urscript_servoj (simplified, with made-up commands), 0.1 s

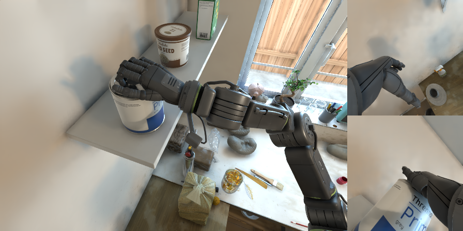R joints 139 25 -97 62 59 -46 48, 647 -141 1777, 87 0 -49, 49 7 87, 0, tips 54 80 67, 20 68 88, 4 70 93, -11 66 88, -27 57 77. L joints -20 147 53 78 120 -80 33, 502 210 1588, 0 0 -100, -100 0 0, 81, tips 13 10 103, 18 -89 104, 3 -90 105, -11 -90 102, -24 -88 86. Torso joints 932. Camera 449 90 2019, 26 -62 -74, -93 -36 -3
right: servoj([2.4347, 0.4298, -1.6974, 1.0792, 1.0237, -0.8064, 0.8444])
right: rq_move(255)
right: set_thumb([0.054, 0.080, 0.067])
right: set_index([0.020, 0.068, 0.088])
right: set_middle([0.004, 0.070, 0.093])
right: set_ring([-0.011, 0.066, 0.088])
right: set_little([-0.027, 0.057, 0.077])
left: servoj([-0.3537, 2.5574, 0.9248, 1.3618, 2.0991, -1.4010, 0.5780])
left: rq_move(0)
left: set_thumb([0.013, 0.010, 0.103])
left: set_index([0.018, -0.089, 0.104])
left: set_middle([0.003, -0.090, 0.105])
left: set_ring([-0.011, -0.090, 0.102])
left: set_little([-0.024, -0.088, 0.086])
set_torso([0.932])

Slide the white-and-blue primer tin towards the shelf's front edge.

right: servoj([2.4379, 0.4375, -1.6997, 1.1332, 0.9995, -0.8389, 0.8969])
right: set_thumb([0.054, 0.081, 0.067])
right: set_index([0.019, 0.058, 0.085])
right: set_middle([0.005, 0.065, 0.092])
right: set_ring([-0.010, 0.058, 0.086])
right: set_little([-0.026, 0.051, 0.074])
left: servoj([-0.3587, 2.5612, 0.9252, 1.3511, 2.1000, -1.4022, 0.5717])
set_torso([0.931])
